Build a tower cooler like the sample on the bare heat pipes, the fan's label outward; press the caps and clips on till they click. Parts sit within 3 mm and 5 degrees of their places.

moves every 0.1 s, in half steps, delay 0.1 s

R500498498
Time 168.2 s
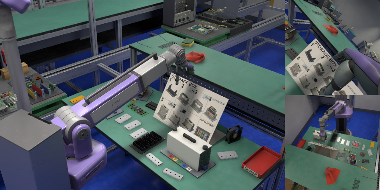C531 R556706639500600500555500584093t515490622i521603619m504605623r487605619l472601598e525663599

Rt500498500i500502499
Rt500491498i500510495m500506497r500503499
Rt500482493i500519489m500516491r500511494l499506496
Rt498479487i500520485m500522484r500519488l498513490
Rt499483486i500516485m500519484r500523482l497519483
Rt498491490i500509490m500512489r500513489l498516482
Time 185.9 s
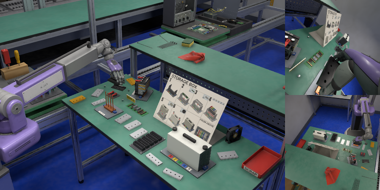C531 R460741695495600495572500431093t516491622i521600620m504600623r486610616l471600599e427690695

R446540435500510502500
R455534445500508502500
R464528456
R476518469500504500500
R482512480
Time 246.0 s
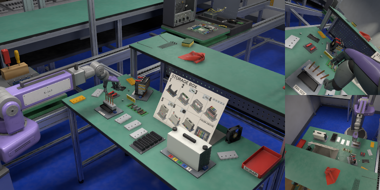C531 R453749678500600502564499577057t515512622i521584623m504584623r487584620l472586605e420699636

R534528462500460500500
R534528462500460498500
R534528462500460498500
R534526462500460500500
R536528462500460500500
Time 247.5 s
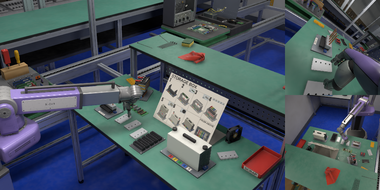C531 R480772649499600501460498592057t515512622i521584623m504584623r487584620l472586605e473719615

R531522467500464500500
R526520473500470498500
R519516477500476498500
R513510484500484500500
R506506492498490500500
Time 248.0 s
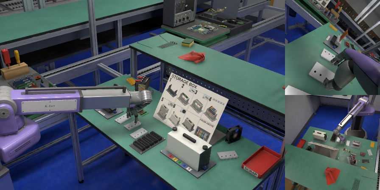C531 R486777642500600502438499579057t515512622i521584623m504584623r487584620l472586605e483723614

hold
hold
hold
R500498498
R500500498
R498514500
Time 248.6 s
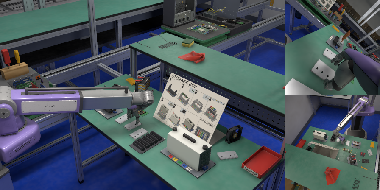C531 R487778641499600501435499576057t515512622i521584623m504584623r487584620l472586605e485724614

R498528500
R498532500500502500500
R498528500
R498524500
R498520500
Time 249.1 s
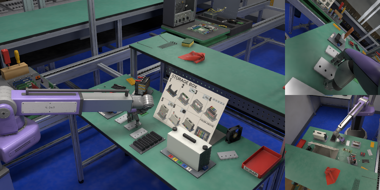C531 R487785641499600501435499576057t515512622i521584623m504584623r487584620l472586605e485730614

hold
hold
Rt501500500
R500508498502500501500t501501500i500505499
Rt501506500i499502500m500498500
Rt501510499i499498500m500496499r500497500l500497501
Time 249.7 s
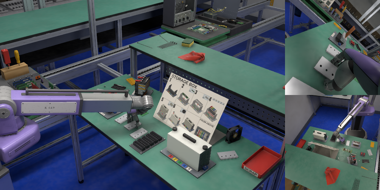C531 R487785641500600500435500576058t514512622i521585623m504584623r487584620l472586605e485730614

Rt501512499i500495501
Rm500496500r500497500l500497501
Rt502512499i500498500
hold
Ri500499500m500498500r500499500l500499500
Rt502512499i500498500m500497500r500498500l500498500
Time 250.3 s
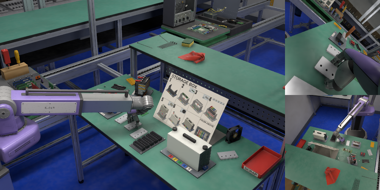C531 R487785641500600500435500576051t514514622i521581623m504580623r487580620l472582606e485730614

hold
R497506503r500498500
Rt502513498i500499500m500497500
Ri500499500l500499501
Rt501512498r500499500
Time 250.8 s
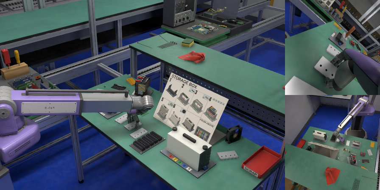C531 R487785641500600500435500576047t515516621i521580624m504578623r488578620l472580606e485730614

Ri500498500m500497500
Ri500497500r500499500l500499500
hold
hold
Rt500508499m500498499r500506500l501505499
hold
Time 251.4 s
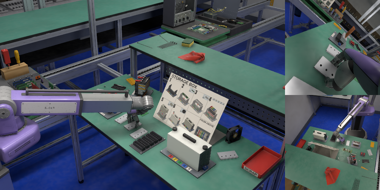C531 R487785641500600501435499576046t515517621i521579624m504578623r488577620l472578607e485730614

Rr500506500l501505499
Rt501508499r500506500l500505499
R499504502r500506500
Rt500505500r500506500l500503499
Rr500505500l500503499
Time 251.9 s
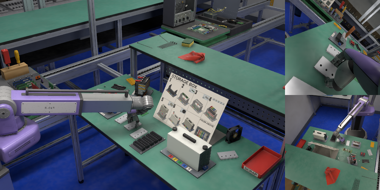C531 R487786641500600500435500576047t515517621i521579624m504578622r487589620l473587605e485730614

Rr500504500l500503499
Rt500507499l499503499
Rl499503499
Rt500506500l499503499
Rt500506500i500499500
hold
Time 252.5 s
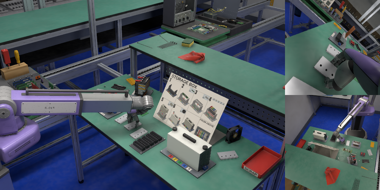C531 R487785641500600500435500576047t515516621i521579624m504578622r487593620l472592603e485730614

R498502500
R498494500t500507499i500498500
R498486500
R500474500
R500470498
R500470498
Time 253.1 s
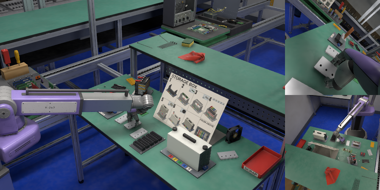C531 R487783641499600501435499576047t515517621i521579624m504578622r487593620l472593603e485728614

R498478499
hold
R498496500
R500498500
hold
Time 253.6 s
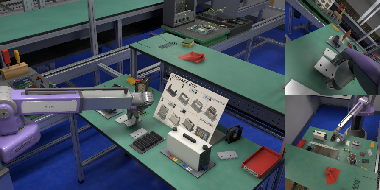C531 R487779641499600501435499576047t515517621i521579624m504578622r487593620l472593603e485725614

R498496500500502500500
R490486509500510500500
R482472517500518500500
R472458528500530500500
R466450536500536500500
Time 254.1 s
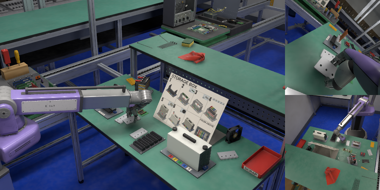C531 R484774645499600501445499584047t515517621i521579624m504578622r487593620l472593603e479721615

R464446538500540500500
R462444539500540500500
R462446539500542500500
R463446540502542500500
R463446540502540500500
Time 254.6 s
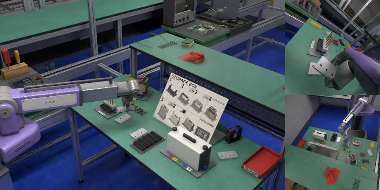C531 R476762654499600500475500597047t515517621i521579624m504578622r487593620l472593603e466711617

R464444538500540500500
R464446538500540500500
R462446539502540500500
R462446539502540500500
R462444539500540500500
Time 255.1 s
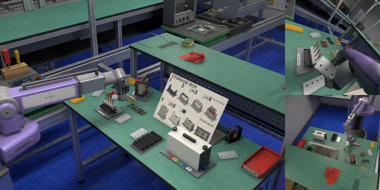C531 R466747665500600501513499599047t515517621i521579624m504578622r487593620l472593603e445698624

R464444538500542502500
R464446538500540502500
R464450538500540500500
R464458538500538500500
R468470535502536500500
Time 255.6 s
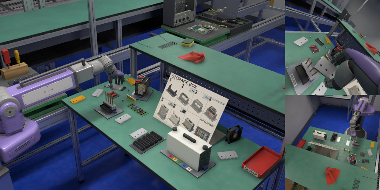C531 R458736674499600501544500590047t515517621i521579624m504578622r487593620l472593603e431689631

R471486532502534500500
R472506528502532500500
R475526525500528500500
R482544519500520500500
R489554513500514500500
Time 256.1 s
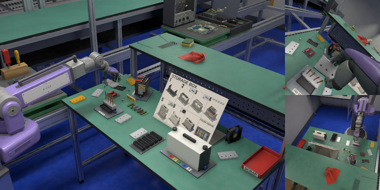C531 R451738683500600501568499573047t515517621i521579624m504578622r487593620l472593603e418690641

R493556506
R494552501500504500500
R498542499
R498530499
R500516498
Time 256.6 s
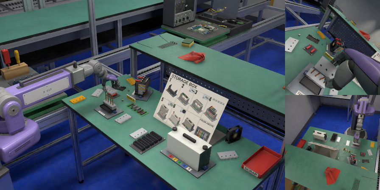C531 R450750684500600501571499571047t515517621i521579624m504578622r487593620l472593603e416700643

hold
hold
hold
R500506502
R500512502502500501500
R500514502
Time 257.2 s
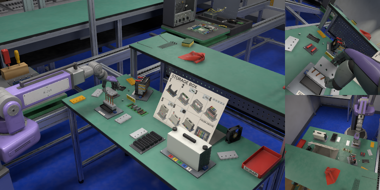C531 R450752684500600501571499571047t515517621i521579624m504578622r487593620l472593603e416701643

R500512500
R500512500
R500510498
hold
hold
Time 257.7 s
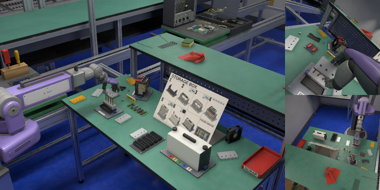C531 R450755684499600502571499571047t515517621i521579624m504578622r487593620l472593603e416704643

hold
R500510498
R500524498
R500540500
R500552500
R500554498
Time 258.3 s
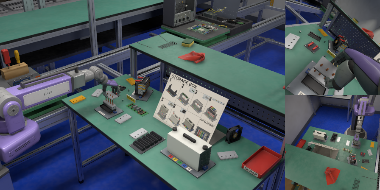C531 R450760684499600502571499571047t515517621i521579624m504578622r487593620l472593603e416708643

R500548498
R500534498
R500524498
hold
hold
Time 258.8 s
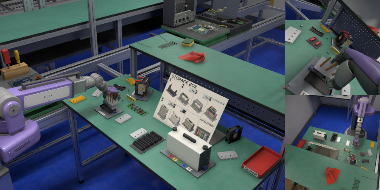C531 R450771684499600502571499571047t515517621i521579624m504578622r487593620l472593603e416717643

hold
Rt500503500i500499500m500499500
Rt500499500i500499500m500499500
Ri500501500m500501500r500501500
Rt500499500l500501500
Rt500499500i500502500m500502500r500502500l500502499
Rr500502500
Rt500495500i500505500m500505500r500505500l500504498
Rt500490500i500511498m500512500r500509500l500506497
Rt500486500i500514497m500514500r500511499l500507496
